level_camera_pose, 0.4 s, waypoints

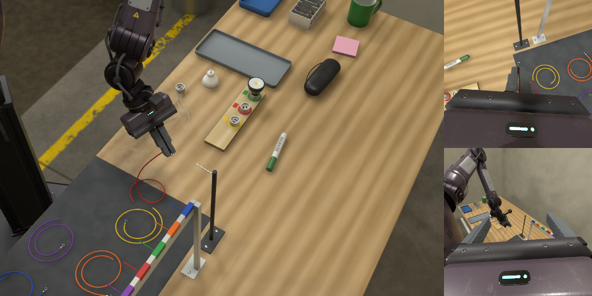R -487 593 576, 94 19 29, 32 -17 -93, 110. L -81 1017 747, 43 83 -36, -77 13 -62, 3. Camera 1241, 3 80 60, 100 -4 0
R378648394594519529532483407110 L480754437543583464423513438003

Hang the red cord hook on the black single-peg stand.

L482741427568558455440510421000
